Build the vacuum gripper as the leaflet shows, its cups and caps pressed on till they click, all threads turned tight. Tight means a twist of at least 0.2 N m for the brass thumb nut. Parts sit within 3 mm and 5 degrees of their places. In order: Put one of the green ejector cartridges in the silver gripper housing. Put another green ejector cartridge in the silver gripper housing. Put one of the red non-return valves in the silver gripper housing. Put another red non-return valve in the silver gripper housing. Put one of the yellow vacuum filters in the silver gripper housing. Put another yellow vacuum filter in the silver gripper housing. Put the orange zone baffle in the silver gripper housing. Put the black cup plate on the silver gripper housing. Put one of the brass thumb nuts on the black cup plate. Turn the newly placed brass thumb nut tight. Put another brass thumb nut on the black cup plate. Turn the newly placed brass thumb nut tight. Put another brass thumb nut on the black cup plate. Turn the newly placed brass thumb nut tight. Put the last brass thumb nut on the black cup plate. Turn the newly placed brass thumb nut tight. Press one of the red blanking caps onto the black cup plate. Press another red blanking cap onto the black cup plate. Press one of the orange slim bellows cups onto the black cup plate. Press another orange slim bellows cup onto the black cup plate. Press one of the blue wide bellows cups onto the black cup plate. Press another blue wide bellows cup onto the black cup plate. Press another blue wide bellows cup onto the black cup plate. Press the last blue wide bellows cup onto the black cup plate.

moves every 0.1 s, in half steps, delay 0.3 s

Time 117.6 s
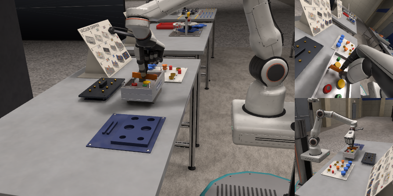C522 R489592552495599509533493594000t521554676i524576678m509564589r486561579l469559572e584500523

R499514503497500493500
R501514502497500493500
R501512502
R500506500499500498500
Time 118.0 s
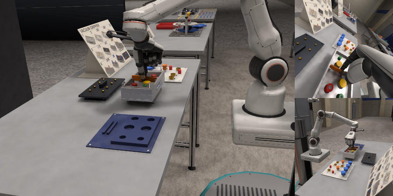C522 R488595552499600508532493594000t521554676i524576678m509564589r486561579l469559572e580501523

hold
R503500501
hold
Rt502506498i501493497
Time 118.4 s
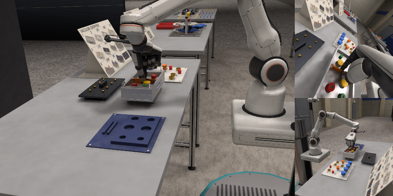C522 R488598552503600507532493594000t521554676i524576678m509564589r486561579l469559572e577503523

Rt500502499i500498499
Rt500499500i500501500
Rt500499500i500502500
Rt500498500i500502500
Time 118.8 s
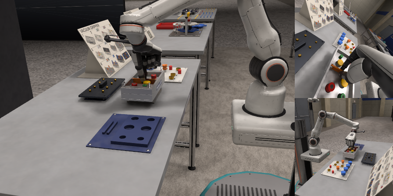C522 R488598552503600507532493594000t522554676i524576678m509564589r486561579l469559572e577503523

Rt500498500i500503500
Rt500496500i499504500
Rt500497500i499505500m500499502r500499502l500499502
Rt500499500i499505500m500501505
Rm500498509r500497509l501497507
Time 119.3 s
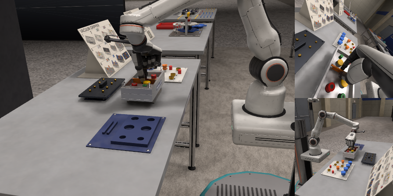C522 R488598552503600507532493594000t521552676i523578678m509564589r486561579l469559572e577503523

Rt500498500i499504500m500500506r500499506l501499505
R503494501t500498501m500498509r500499505
R503488501m500498506r500500503l501498504
R502480499m499498505l501498504
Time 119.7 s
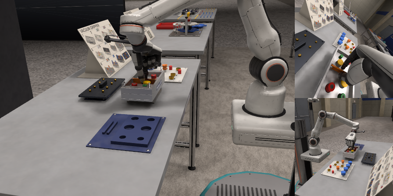C522 R488598552503600507532493594004t521549676i523584678m509564594r486559583l469558575e577503523

R502474499m499500503r500500503l501498504
R503472501r500500503
R501474502m500501502r500500503l500500502
R501484502
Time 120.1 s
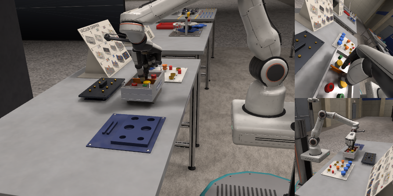C522 R488596552503600507532493594006t521547677i522587678m509561603r486558589l470556581e578502523

Rr500499502
hold
hold
R503498501t500499500
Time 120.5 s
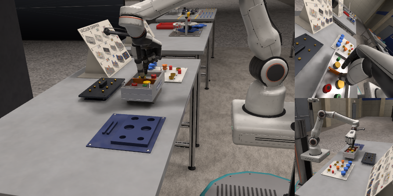C522 R488591552503600507532493594006t521547677i522587678m509562605r486558592l469555584e579502523

Rt500493501i500509502m500500506
Rt500475503i502529504m499502527
Rt500456502i506545502m497531559
Rt501451499i506544499m496575564
Rt501464496i508534495m501579542
Rt500479495i507518496m503556512
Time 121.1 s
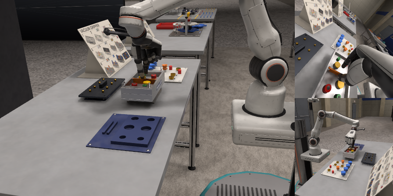C522 R488591552503600507532493594012t521543678i522592679m509561609r486557594l469555584e579502523

Rm503523500
hold
Rt500498500
hold
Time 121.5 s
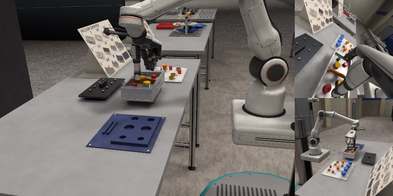C522 R488591552503600507532493594133t522489676i531646678m508641679r486557594l469555584e579502523

R499492503500496500500t500513502i500492501m500495500
R493480505500490500500t500517502i500486501m500489500
R478474510498478501500t500515501i500486501m501489500
R460478519498458501500t500510500i500489500m501489500
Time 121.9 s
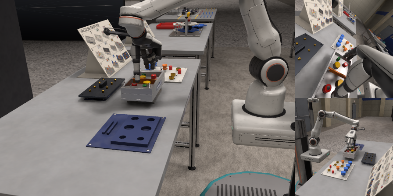C522 R488591552503600507532493594136t521484675i534648677m508649678r486557594l469555584e579502523

R444486527496442501500t500510500i500489500m500489500
R435492533497432503500t500511500i500490500m500488500
R432496534497428503500t500511500i500489500m500488500
R429498533497426503500t500510500i500489500m500488500
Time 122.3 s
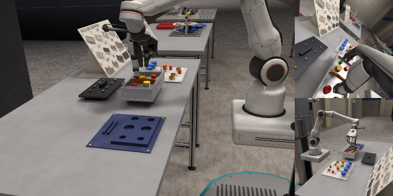C522 R483587554503600506515493599111t521502677i534632678m509637678r486557594l469555584e581501524

R427500534497428503500t500509500i500489500m500488500
R429504533495428504500t500508500i500489500m500488500
R433508532495432504500t500509500i500488500m500488500
R441508531498440505500t500509500i500487500m500487500
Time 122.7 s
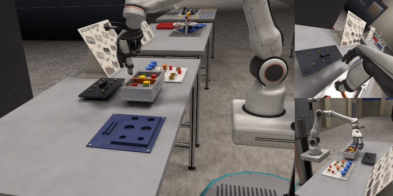C522 R467587560501600504463497593083t521515677i534618678m509621678r486557594l469555584e584500527

R446510527498444505500t500509500i500488500m500487500
R450518525498448505500t500510500i500494500m500494500
R453528524498454505500t500509500i500496500m500494500
R457534522497458503500t500502499i500497499m500497499
